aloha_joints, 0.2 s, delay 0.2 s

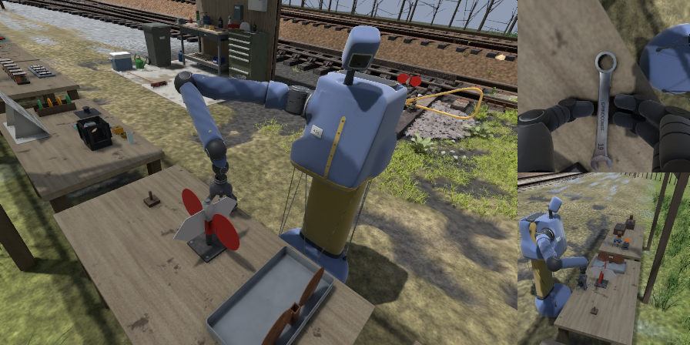R joints 100 53 -123 130 -67 -11 22, 542 -292 2, 1 0 -100, -77 64 0, 29, tips 0 -27 158, 15 25 159, -15 25 159. Torso joints 625. Base. Camera 1203 503 945, -63 -54 -56, -68 73 6
[1.747, 0.925, -2.148, 2.260, -1.163, -0.196, 0.387, 0.19, 0.000, -0.027, 0.158, 0.015, 0.025, 0.159, -0.015, 0.025, 0.159, 0.625, 0.000, 0.000, 0.000]

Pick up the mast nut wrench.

[1.751, 0.926, -2.146, 2.263, -1.166, -0.194, 0.389, 0.19, 0.000, -0.027, 0.159, 0.015, 0.026, 0.160, -0.015, 0.026, 0.160, 0.625, 0.000, 0.000, 0.000]
